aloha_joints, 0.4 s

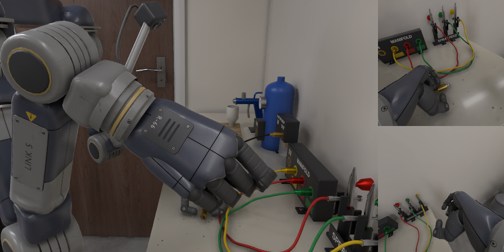R joints 37 33 1 120 28 -102 43, 482 -351 1021, 52 48 -71, 68 -73 0, 16, tips 17 25 106, 17 69 107, 6 43 74, -10 40 66, -21 40 59. L joints -21 15 -20 97 0 -67 47, 447 -105 797, -3 -44 -90, -100 8 0, 16, tips 17 -25 106, 17 -68 107, 6 -43 74, -10 -40 66, -22 -39 60. Torso joints 522. Base. Camera 434 -664 1179, -3 96 -29, 100 4 0
[-0.365, 0.268, -0.350, 1.691, -0.001, -1.170, 0.821, 0.17, 0.017, -0.025, 0.106, 0.017, -0.068, 0.107, 0.006, -0.043, 0.074, -0.010, -0.040, 0.066, -0.022, -0.039, 0.060, 0.654, 0.582, 0.019, 2.091, 0.493, -1.772, 0.758, 0.17, 0.017, 0.025, 0.106, 0.017, 0.069, 0.107, 0.006, 0.043, 0.074, -0.010, 0.040, 0.066, -0.021, 0.040, 0.059, 0.522, 0.000, 0.000, 0.000]

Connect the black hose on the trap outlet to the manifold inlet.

[-0.364, 0.266, -0.350, 1.687, 0.000, -1.166, 0.819, 0.12, 0.017, -0.030, 0.106, 0.017, -0.064, 0.108, 0.006, -0.043, 0.074, -0.010, -0.040, 0.066, -0.022, -0.039, 0.059, 0.654, 0.582, 0.019, 2.090, 0.493, -1.771, 0.757, 0.18, 0.017, 0.025, 0.106, 0.017, 0.069, 0.107, 0.006, 0.044, 0.074, -0.010, 0.040, 0.066, -0.022, 0.040, 0.059, 0.522, 0.000, 0.000, 0.000]
